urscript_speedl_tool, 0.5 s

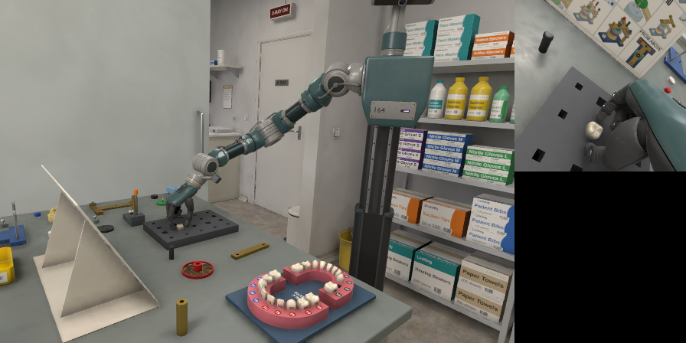R -244 417 1043, -1 100 0, -77 -1 -64, 20, tips 15 22 124, 15 72 126, 6 43 74, -10 40 66, -22 39 60. Base. Camera 459, 1 21 98, 100 -4 0

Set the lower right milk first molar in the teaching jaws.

speedl(in_tool([0.000, 0.000, 0.003, 0.00, 0.00, 0.00]), a=5)
rq_move(234)
set_thumb([0.000, 0.007, 0.000])
set_index([0.000, -0.012, -0.002])
set_middle([0.000, 0.000, 0.000])
set_ring([0.000, 0.000, 0.000])
set_little([0.000, 0.000, 0.000])
set_base([0.000, 0.000, 0.000])
